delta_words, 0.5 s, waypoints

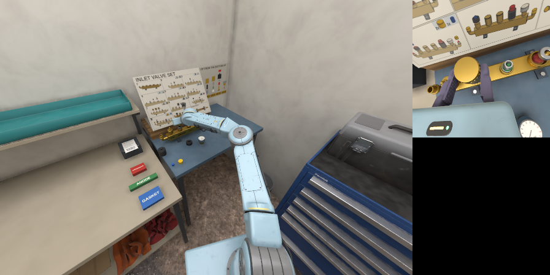R -170 498 823, -41 55 73, 87 0 49, 41. Head -13 38. Camera 1460, 0 62 78, 100 0 0

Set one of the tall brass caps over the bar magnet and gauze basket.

R right 1 down 27 away 1 tipaway 0 close 39 E500499
